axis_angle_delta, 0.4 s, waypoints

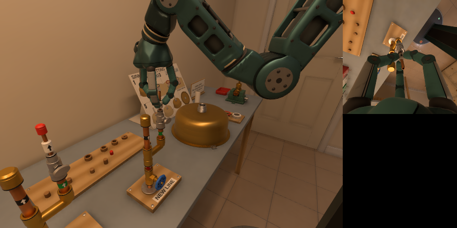R 431 177 293, -8 -2 -100, -100 1 8, 13, tips 0 -11 151, 16 9 152, -13 7 152. Base. Camera 156 510 467, 51 -74 -44, -82 -57 1

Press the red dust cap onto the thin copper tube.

position: 0.0 0.0 3.1; rotation: 0.24 -0.97 -0.01 2.5; gripper: 3.7; thumb: 0.0 -1.4 0.1; index: 0.9 0.5 0.1; middle: -0.9 0.6 0.1
base: 0.0 0.0 0.0
